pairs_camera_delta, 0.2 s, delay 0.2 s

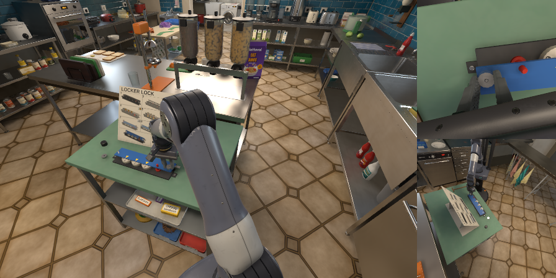R -182 123 823, 0 74 67, -98 -12 13, 24. Base. Camera 693, 0 -74 -67

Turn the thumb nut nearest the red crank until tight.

position x=+1 y=+1 z=+0 rotation rx=-0.1 ry=+36.3 rz=+32.6 grip=-5 | base forward=+0 left=+0 turn_left=+0.0
